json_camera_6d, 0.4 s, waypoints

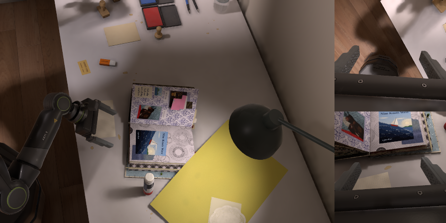R -186 55 1381, 67 37 64, -3 88 -48, 109. L -453 -489 1472, -4 37 93, 92 38 -11, 110. Camera 2083, 7 -48 -87
{"right": {"position": [-0.186, 0.055, 1.381], "rotation": [0.744, -0.303, -0.595, -0.028, 0.876, -0.481], "gripper": 0.109}, "left": {"position": [-0.453, -0.489, 1.472], "rotation": [0.390, -0.850, 0.353, 0.920, 0.376, -0.110], "gripper": 0.110}}

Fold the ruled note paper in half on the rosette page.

{"right": {"position": [-0.253, 0.014, 1.427], "rotation": [0.743, -0.383, -0.549, 0.103, 0.875, -0.472], "gripper": 0.109}, "left": {"position": [-0.453, -0.489, 1.472], "rotation": [0.390, -0.850, 0.353, 0.920, 0.376, -0.110], "gripper": 0.110}}
